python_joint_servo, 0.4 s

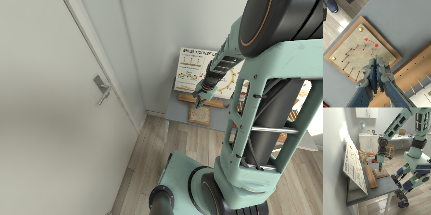R joints -37 27 -20 117 14 38 22, 432 146 72, 1 -1 -100, 24 97 -1, 1. Torso joints 326. Camera -19 168 649, 48 26 -84, 47 -88 0
arm.servo_j([-0.649, 0.477, -0.350, 2.039, 0.243, 0.664, 0.389])
arm.gripper.move(0.001)
torso.move(0.326)

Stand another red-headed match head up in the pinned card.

arm.servo_j([-0.645, 0.486, -0.346, 2.041, 0.247, 0.652, 0.386])
arm.gripper.move(0.000)
